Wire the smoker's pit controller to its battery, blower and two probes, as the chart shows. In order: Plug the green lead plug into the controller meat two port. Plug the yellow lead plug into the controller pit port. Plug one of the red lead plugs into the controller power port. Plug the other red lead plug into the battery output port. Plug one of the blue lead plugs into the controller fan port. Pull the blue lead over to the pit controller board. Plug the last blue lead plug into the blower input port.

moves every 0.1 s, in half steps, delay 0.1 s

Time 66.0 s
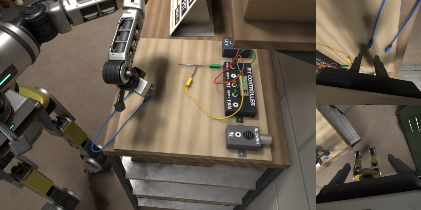C557 R432619301500600500455500411110e381577252 L482682386528587540419500558034e477620434

L500516500500498500500
L500534500
L502546500500498500500
L502550500498498500500
L500542502
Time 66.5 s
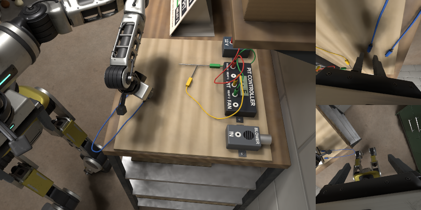C557 R432619301500600500455500411110e381577252 L482688386528587540418500557026e477622433

L500532500
L500520500
L500512500
hold
hold
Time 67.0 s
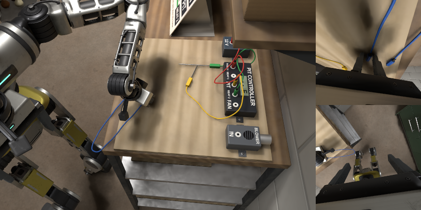C557 R432619301500600500455500411110e381577252 L483695386527588540417500556026e477626432

L500504500500500500474
hold
hold
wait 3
L506478500498498498500
L514450499496496496500
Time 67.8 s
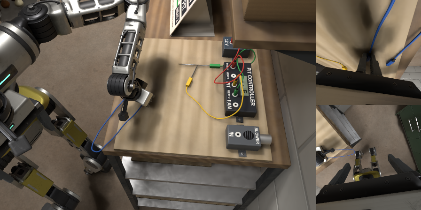C557 R432619301500600500455500411110e381577252 L482695386528588540417500557012e477626432

L528436495487484483500
L540436494476470469500
L550444493466460460500
L557456491460458458500e484488531
L563464487456458460500e484492529
